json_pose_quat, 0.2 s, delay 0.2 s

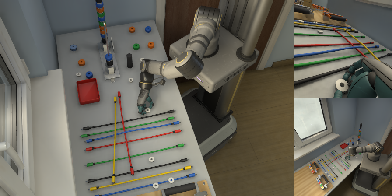R 390 18 -2, -8 43 -90, 98 18 0, 14, tips 14 20 90, 15 58 91, 5 37 63. Base. Camera 915 683 1344, -35 -45 -82, -79 61 0
{"arm": {"position": [0.390, 0.018, -0.002], "rotation": [0.172, -0.626, -0.747, -0.143], "gripper": 0.014, "thumb": [0.014, 0.020, 0.090], "index": [0.015, 0.058, 0.091], "middle": [0.005, 0.037, 0.063]}, "base": [0.000, 0.000, 0.000]}

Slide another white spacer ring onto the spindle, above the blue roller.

{"arm": {"position": [0.390, 0.017, -0.002], "gripper": 0.009, "thumb": [0.014, 0.023, 0.090], "index": [0.015, 0.053, 0.091]}}
